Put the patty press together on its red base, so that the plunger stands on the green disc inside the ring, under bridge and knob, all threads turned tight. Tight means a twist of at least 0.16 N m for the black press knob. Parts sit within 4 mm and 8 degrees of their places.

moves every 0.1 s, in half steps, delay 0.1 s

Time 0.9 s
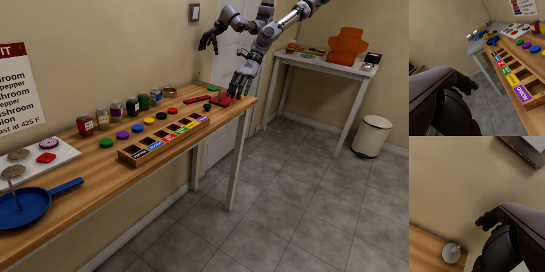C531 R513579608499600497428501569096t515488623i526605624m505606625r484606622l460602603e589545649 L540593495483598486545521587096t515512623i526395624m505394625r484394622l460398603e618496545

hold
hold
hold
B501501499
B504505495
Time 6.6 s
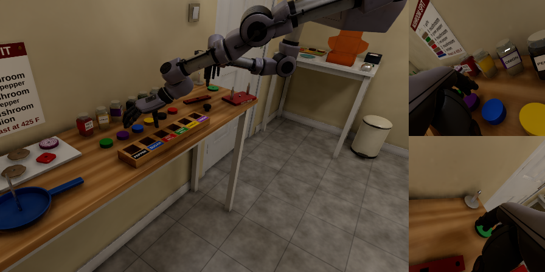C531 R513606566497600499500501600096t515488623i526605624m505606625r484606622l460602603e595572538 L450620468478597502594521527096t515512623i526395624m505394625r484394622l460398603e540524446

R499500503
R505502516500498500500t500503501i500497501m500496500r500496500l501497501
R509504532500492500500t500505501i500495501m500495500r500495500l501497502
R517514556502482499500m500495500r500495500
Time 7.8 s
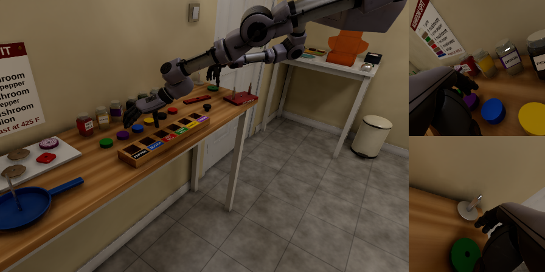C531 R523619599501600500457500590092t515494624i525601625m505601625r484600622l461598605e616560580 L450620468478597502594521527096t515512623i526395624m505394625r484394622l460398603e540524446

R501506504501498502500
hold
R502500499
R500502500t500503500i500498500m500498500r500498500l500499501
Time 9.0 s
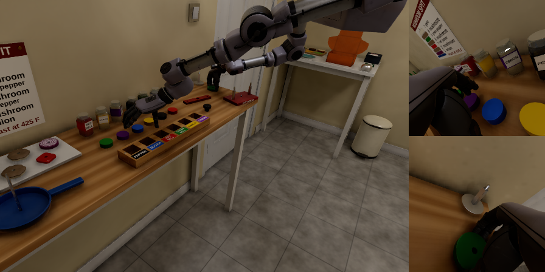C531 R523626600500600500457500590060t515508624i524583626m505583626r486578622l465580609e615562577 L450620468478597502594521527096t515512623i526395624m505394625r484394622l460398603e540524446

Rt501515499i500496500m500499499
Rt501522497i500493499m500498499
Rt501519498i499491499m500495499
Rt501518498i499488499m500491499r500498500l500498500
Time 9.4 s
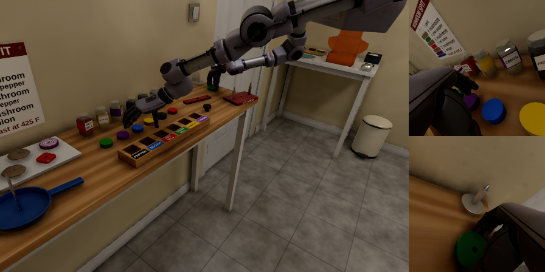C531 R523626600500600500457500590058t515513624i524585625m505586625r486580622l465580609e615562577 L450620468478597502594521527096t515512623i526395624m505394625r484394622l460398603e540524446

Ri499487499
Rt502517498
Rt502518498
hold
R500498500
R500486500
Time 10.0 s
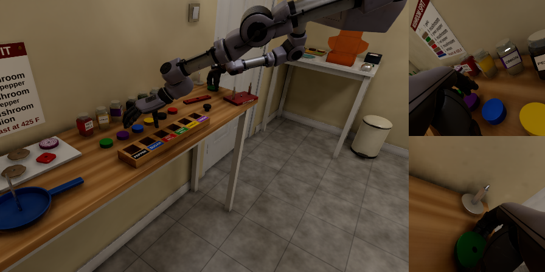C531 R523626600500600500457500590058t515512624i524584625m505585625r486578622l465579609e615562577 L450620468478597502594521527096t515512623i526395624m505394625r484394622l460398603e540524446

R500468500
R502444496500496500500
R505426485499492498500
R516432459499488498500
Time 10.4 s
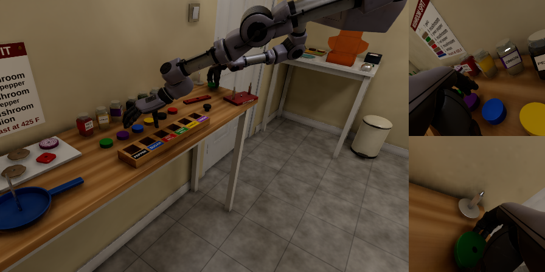C531 R524617599500600500455500590058t515512624i524584625m505585625r486578622l465579609e617559582 L450620468478597502594521527096t515512623i526395624m505394625r484394622l460398603e540524446

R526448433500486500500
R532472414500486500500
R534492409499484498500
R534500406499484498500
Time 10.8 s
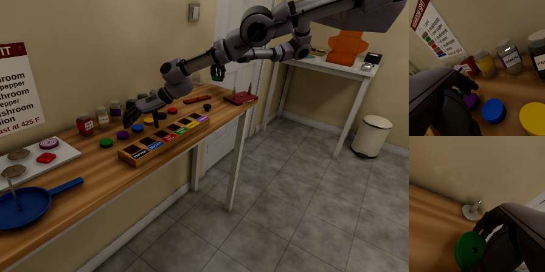C531 R529608584500600500446500584058t515512624i524584625m505585625r486578622l465579609e626563568 L450620468478598502594521527096t515512623i526395624m505394625r484394622l460398603e540524446

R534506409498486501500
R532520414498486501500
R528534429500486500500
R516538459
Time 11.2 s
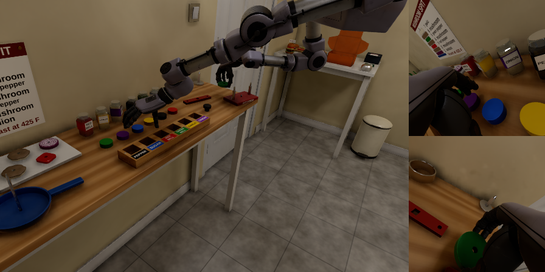C531 R536609566500600500438500579058t515512624i524584625m505585625r486578622l465578609e633566547 L450620468478598502594521527096t515512623i526395624m505394625r484394622l460398603e540524446

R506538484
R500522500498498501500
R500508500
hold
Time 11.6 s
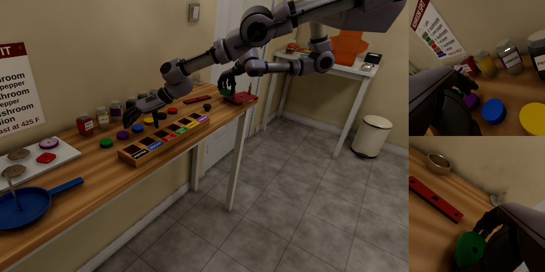C531 R538616561500600500435500576058t515512624i524584625m505585625r486578622l465578609e636565540 L450620468478597502594521527096t515512623i526395624m505394625r484394622l460398603e540524446

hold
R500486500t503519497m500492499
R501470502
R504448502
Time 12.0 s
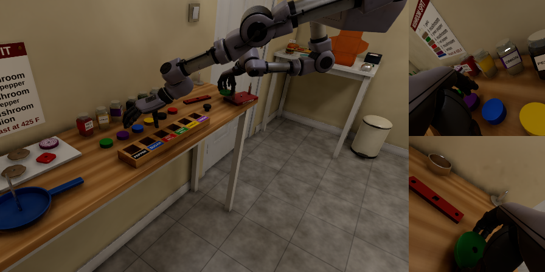C531 R538615561500600500435500576058t515512624i524584625m505585625r486578622l465578609e636565539 L450620468478597502594521527096t515512623i526395624m505394625r484394622l460398603e540524446

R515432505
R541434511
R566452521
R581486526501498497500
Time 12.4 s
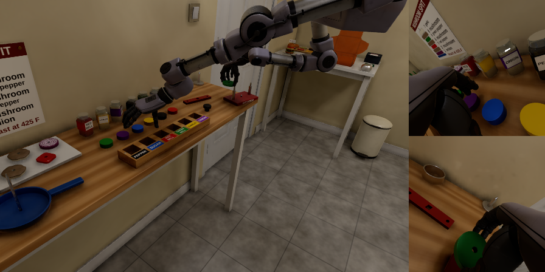C531 R544601563499600500435500576058t516512624i524584625m505585625r486578622l465578609e644560542 L450620468478597502594521527096t515512623i526395624m505394625r484394622l460398603e540524446

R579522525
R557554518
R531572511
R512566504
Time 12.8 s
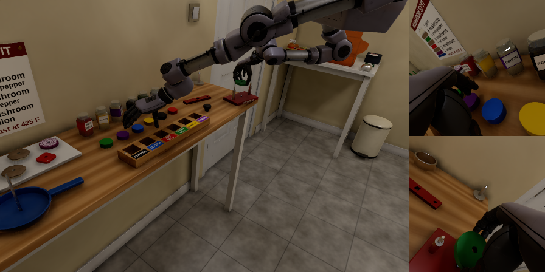C531 R559608568501600500434501575058t516512624i524584625m505585625r486578622l465578609e656551549 L450620468478598502594521527096t515512623i526395624m505394625r484394622l460398603e540524446

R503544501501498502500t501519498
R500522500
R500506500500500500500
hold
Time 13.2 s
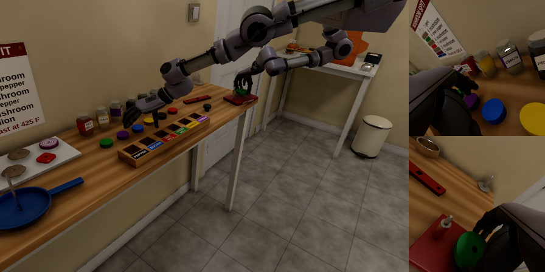C531 R560616568500600500434500575058t516512624i524584625m505585625r486578622l465578609e656551550 L450620468478597502594521527096t515512623i526395624m505394625r484394622l460398603e540524446

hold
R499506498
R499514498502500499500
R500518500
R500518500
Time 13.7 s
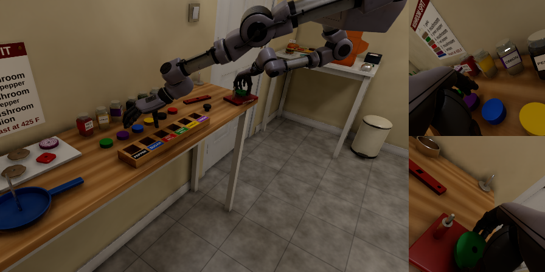C531 R559618568501600501434500575058t516512624i524584625m505585625r486578622l465578609e655552549 L450620468478597502594521527096t515512623i526395624m505394625r484394622l460398603e540524446

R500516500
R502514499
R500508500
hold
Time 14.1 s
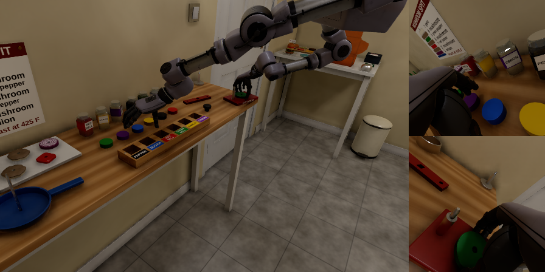C531 R560622568501600501434500575058t515512624i524584625m505585625r486578622l465578609e655553549 L450620468478597502594521527096t515512623i526395624m505394625r484394622l460398603e540524446

R500500500
hold
Rt500514499i499491500m500494500 L499498498
R500502500t500505500i500497500m500498500 L488486496499500503500
Rt501500500i500501500m500501500 L476472492499500506500
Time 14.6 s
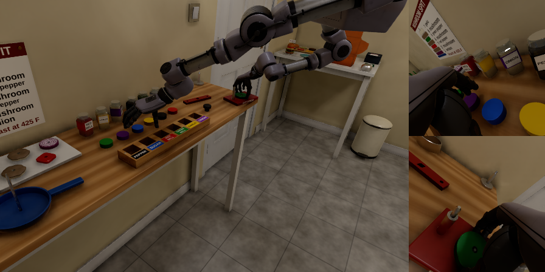C531 R560622568501600501434500575059t515511624i524584625m505585625r486578622l465578609e655553549 L450620468478597502594521527096t515512623i526395624m505394625r484394622l460398603e540523446

Rt501500500r500501500l500501500 L460452483498498508500
R500500500t500499500i500501500m500501500r500502500l500502500 L448438472498496511500
R500498500t500499500i500501500m500501500 L446434461496496512500
Rt500497500i500503500m500503500r500504500l499503500 L449434452495496510500
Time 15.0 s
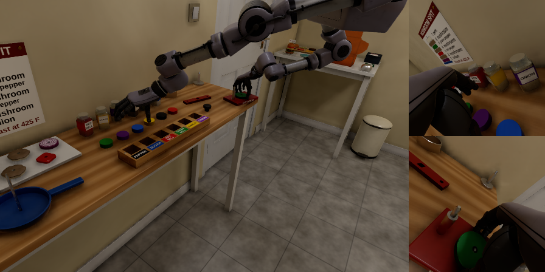C531 R560622568501600501434500575062t515509624i524586625m505586625r486579622l465580609e655553549 L440609463471596500592528529096t515512623i526395624m505394625r484394622l460398603e537518444

R500498500t500493500i501506500m500506500r499509500l498508500 L454440444495494510500
R500494500t500490500i501508500m500509500r499514500l498510499 L458446436495492510500
R500478500t500489500i501510500m500510500r499515500l498510498 L464452430495492508500
R498460501500502500500t500490500i501507501m500511500r499512500l498508497 L467458424494492506500
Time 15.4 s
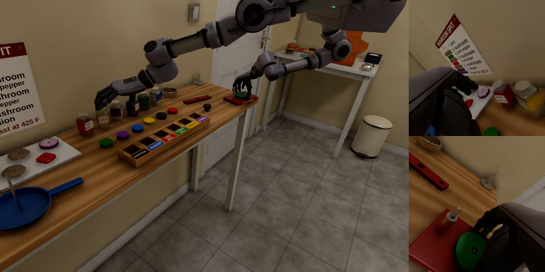C531 R560621568501600501434500575078t515501624i525594625m505594625r485591622l463589609e655552549 L430596450464593495588536532096t515512623i526395624m505394625r484394622l460398603e534512439

R493434500499508503500t500491499i501506500m500509500r499510500l498509496 L471462416494490506500
R483416499499514506500i500504500m500505500 L479468413494490506500
R456426498499522510500m500501500 L483472411496490505500
R428446497500530514500 L486476409496488505500
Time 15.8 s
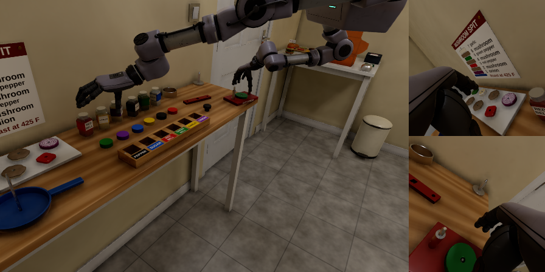C531 R557605568497600500440498580096t515491624i526603625m505604626r484603622l461599604e653555546 L424587431460591488584541536096t515512623i526395624m505394625r484394622l460398603e533509431

R412472497498532516500 L490480408495488503500
R406492499498532516500 L496482410494488502500
R402498500498534516500 L502486408494488502500
R402500497498534516500 L504488407496488501500
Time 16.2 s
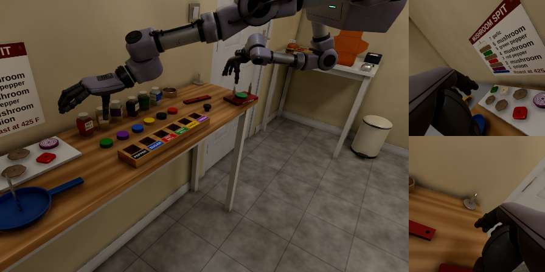C531 R539600567487599501459494591096t515490624i525601626m505604626r484603622l461600604e637564542 L423584413460590482580544542096t515512623i526395624m505394625r484394622l460398603e532508425

R400500496498534516500 L509490404496488501500
R402500497498532516500 L511492404496488501500
R401500498499532517500 L514494405496488501500
R402500497501532516500 L519496409496488501500
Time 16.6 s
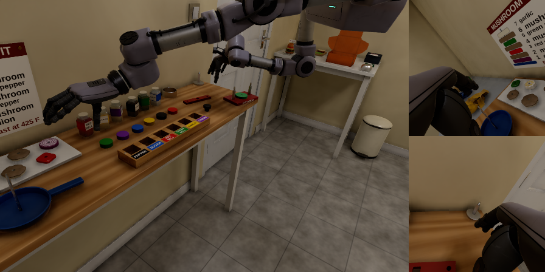C531 R515600567475597504487492599096t515490624i525601626m505604626r484603622l461600604e608572537 L425581389461589475575546548096t515512623i526395624m505394625r484394622l460398603e533507414

R402500497498532516500 L521496408496486501500
R400500496498532516500 L520496410496486501500
R403500499498534516500 L520500432497490499500
R404502496498532516500 L514500455497494499500
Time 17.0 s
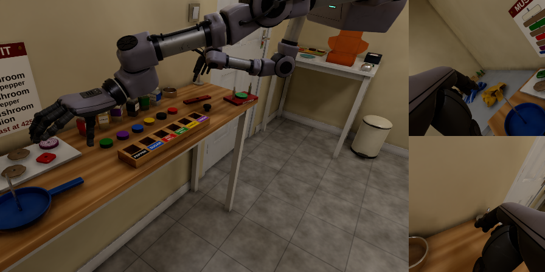C531 R493600566465593511513493599096t515490624i525601626m505604626r484603622l461600604e584570534 L430580370464588469570548553096t515512623i526395624m505394625r484394622l460398603e535507407

R402506497499532517500 L508500476
R405514497498532516500
R422538498497530514500
R444560498499526513500
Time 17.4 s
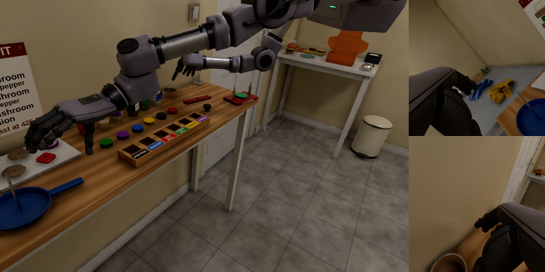C531 R474602566459589518535497594096t515490624i525601626m505604626r484603622l461600604e566565532 L431580365464588467569548554096t515512623i526395624m505394625r484394622l460398603e535507406

R475564498498516508500
R494552499 L502500499
R503530501
R503510501500500500500
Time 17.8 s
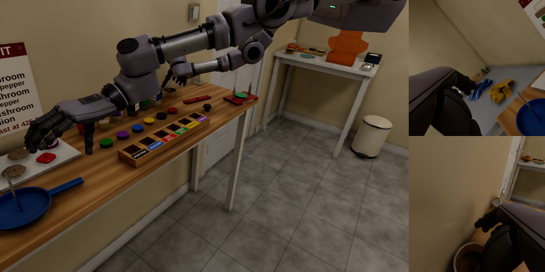C531 R466614566456587523547500588096t515490624i525601626m505604626r484603622l461600604e555559531 L431580365464588467569548554096t515512623i526395624m505394625r484394622l460398603e535507406

R500500500
hold
R500502500t500505501i500501500m500499500r500499500l500501500
R500512500t500508501i500498500m500496500r500496500l500499501
R501522502t500511501i499494500m500492500r501492500l501496502
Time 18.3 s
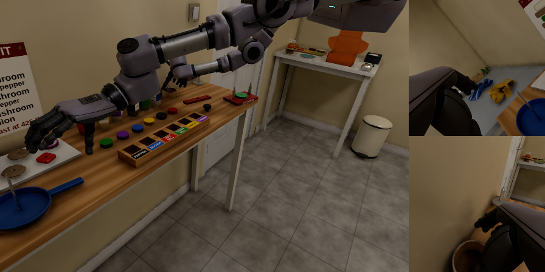C531 R466615566456587523547500588095t515493624i525601626m505603626r484603622l461601604e554558531 L431580365465588467569548554096t515512623i526395624m505394625r484394622l460398603e535507406

R501530502t500511500i499491500m500490500r501490500l502493503
R500534500t500511500i499491500m500489500r501490500l502492503
R500528500t500510500i499491500m500489500r501490500
R501520502t499500500i499491500m500489500r501490500l501494502
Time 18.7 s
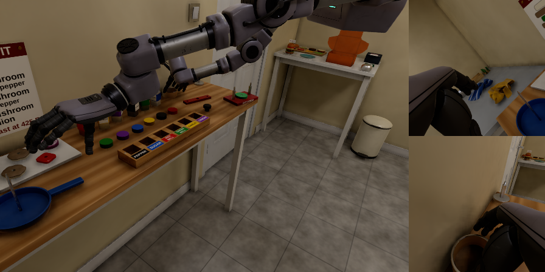C531 R466622566456587523547500588071t516505625i524591626m505592626r485590622l462592608e552557531 L431580365464588467569548554096t515512623i526395624m505394625r484394622l460398603e535507406

R500512500t499506500i500501500m500500499r500498500
Rt500517499i500499500m500500499
Rt501526498i500497500m500499499
R503502501i499492500m500494500
